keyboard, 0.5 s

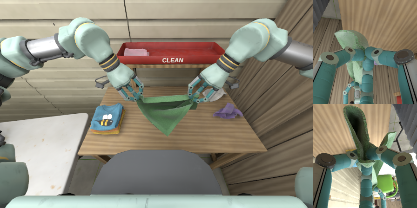R 158 310 316, -40 91 1, -57 -25 -79, 5, tips 0 -11 144, 11 3 144, -6 7 143. L -81 310 318, 41 91 0, -56 25 79, 0, tips 0 8 142, 3 -6 141, -7 2 140. Base. Head 0 48. Camera 640, 0 75 67, 100 0 0

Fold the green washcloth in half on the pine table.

R> a1 f7 w1 k1 e1 j2 z25 L> r8 k1 z28
